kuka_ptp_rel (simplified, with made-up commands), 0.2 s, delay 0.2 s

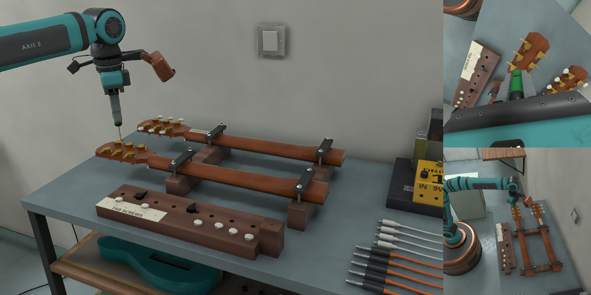R joints 16 10 78 0 92 31, 725 -193 198, -1 -1 -100, 74 68 -1, 20. Base. Camera -72 -845 555, 83 37 -42, 39 -92 -4

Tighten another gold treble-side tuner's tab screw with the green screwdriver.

PTP_REL {A1 0.07, A2 -0.11, A3 0.11, A4 0.44, A5 -0.18, A6 -24.21}
GRIP(0.4)
